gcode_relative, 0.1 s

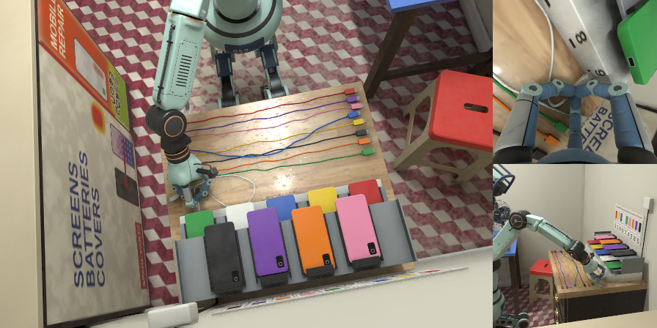R 635 -215 17, 60 4 -80, 38 -89 25, 0, tips 0 -8 133, 6 4 131, -8 6 133. Base. Camera 867 -41 1054, -28 -2 -96, 17 98 -7

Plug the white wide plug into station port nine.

G91 G1 X2.5 Y0.3 Z-0.1 A0.0 B0.0 C0.0 S0.0
M100 (index) -1.6 -1.7 -0.8
M100 (middle) 1.7 -0.9 -0.9
